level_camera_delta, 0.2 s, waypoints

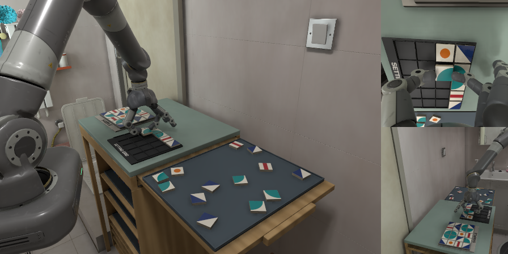R -195 460 1007, 2 100 2, 81 -3 58, 32, tips 0 -30 158, 30 113 166, 0 25 160, -30 113 166. Base. Camera 1341, -1 41 91, 100 3 0

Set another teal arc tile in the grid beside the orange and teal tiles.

R500504500500500500485t500502499i500501500m500497499r500500500 B500500500
